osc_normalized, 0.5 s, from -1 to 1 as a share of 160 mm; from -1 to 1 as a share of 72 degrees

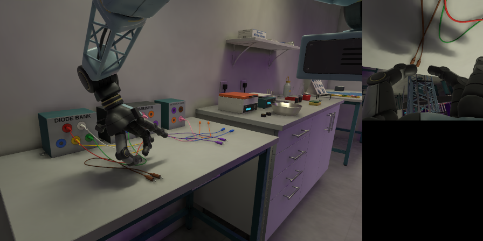R 560 296 57, -34 -28 -90, 36 -92 15, 23, tips 0 -24 158, 30 125 157, 0 22 160, -30 125 157. Camera 68 702 330, 62 -74 -24, -76 -65 2

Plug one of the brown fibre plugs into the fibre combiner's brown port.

[-0.083, -0.024, -0.190, 0.042, 0.014, -0.132, 0.70, 0.000, 0.000, 0.000, 0.000, 0.000, 0.000, 0.000, 0.000, 0.000, 0.000, 0.000, 0.000]
